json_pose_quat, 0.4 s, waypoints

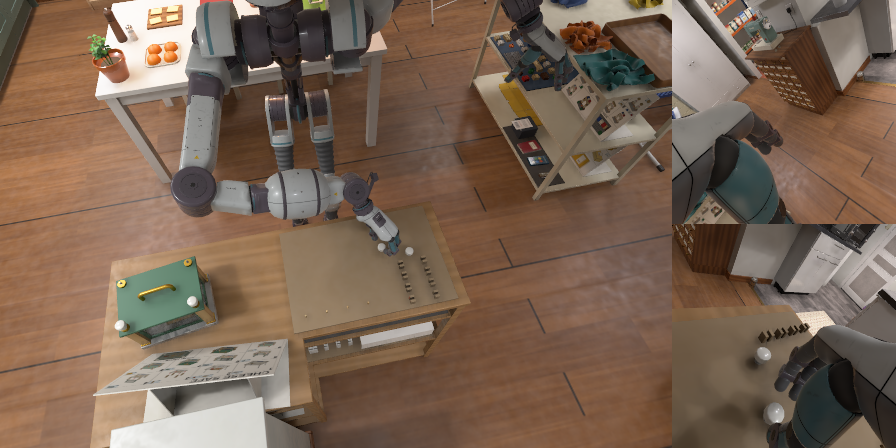R 571 238 61, 0 -1 -100, 78 63 -1, 39, tips 21 28 153, 34 88 154, 9 88 155. L 267 739 409, 0 1 -100, -38 -92 -1, 119, tips 22 14 152, 30 -130 154, 6 -130 154. Base. Camera 1173 57 1210, -52 3 -86, 12 99 -4
{"right": {"position": [0.571, 0.238, 0.061], "rotation": [0.001, -0.430, -0.903, 0.004], "gripper": 0.039, "thumb": [0.021, 0.028, 0.153], "index": [0.034, 0.088, 0.154], "middle": [0.009, 0.088, 0.155]}, "left": {"position": [0.267, 0.739, 0.409], "rotation": [0.005, -0.981, 0.194, 0.003], "gripper": 0.119, "thumb": [0.022, 0.014, 0.152], "index": [0.030, -0.130, 0.154], "middle": [0.006, -0.130, 0.154]}, "base": [0.000, 0.000, 0.000]}

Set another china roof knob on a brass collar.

{"right": {"position": [0.572, 0.238, 0.035], "rotation": [0.001, -0.432, -0.902, 0.002], "gripper": 0.040}}
